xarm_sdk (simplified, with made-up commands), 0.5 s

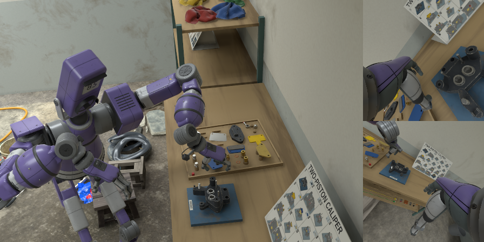R 482 -55 1089, 0 1 -100, 67 74 1, 96, tips 15 -12 123, 21 106 124, 4 106 125, -13 107 122. L 468 391 932, -14 17 -98, -65 -76 -4, 42, tips 15 -8 118, 15 -87 122, 7 -44 74, -10 -40 66. Base. Camera 1479 -371 2014, -71 43 -55, 56 83 -7
right.set_servo_cartesian([481.8, -54.7, 1088.9, 179.7, -0.3, 137.6])
right.set_gripper_position(850)
right.move_thumb(15.0, -12.0, 123.1)
right.move_index(21.1, 105.6, 124.2)
right.move_middle(4.0, 106.3, 125.3)
right.move_ring(-12.5, 106.7, 121.6)
left.set_servo_cartesian([467.8, 391.0, 931.8, -177.8, 12.3, -40.4])
left.set_gripper_position(371)
left.move_thumb(15.2, -8.4, 118.3)
left.move_index(15.4, -86.8, 122.0)
left.move_middle(6.6, -43.8, 74.1)
left.move_ring(-10.0, -40.3, 65.8)
base.move(0.0, 0.0, 0.0)

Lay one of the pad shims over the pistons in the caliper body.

right.set_servo_cartesian([481.4, -54.5, 1089.2, 179.7, -0.2, 137.6])
left.set_servo_cartesian([406.8, 439.0, 919.1, -181.5, 8.4, -62.2])
left.set_gripper_position(292)
left.move_thumb(15.3, -12.7, 110.5)
left.move_index(15.4, -80.5, 111.5)
left.move_middle(5.6, -43.8, 74.1)
left.move_ring(-10.0, -40.3, 66.8)
base.move(0.0, -0.1, 0.0)
